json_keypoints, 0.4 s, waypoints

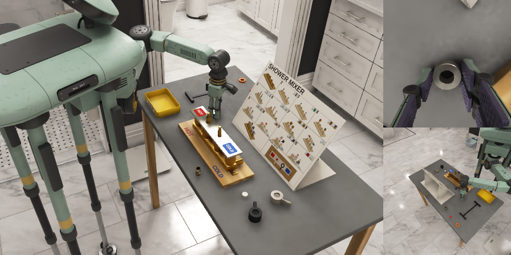R 611 -132 22, 0 0 -100, -94 -34 0, 39. Base. Camera -396 -980 1022, 55 54 -64, 70 -71 0
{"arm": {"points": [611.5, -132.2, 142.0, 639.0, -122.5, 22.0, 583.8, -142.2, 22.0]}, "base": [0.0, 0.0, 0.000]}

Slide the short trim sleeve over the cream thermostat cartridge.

{"arm": {"points": [611.5, -131.8, 142.9, 635.8, -123.9, 23.0, 587.8, -140.9, 22.9]}, "base": [-0.2, 0.1, 0.000]}
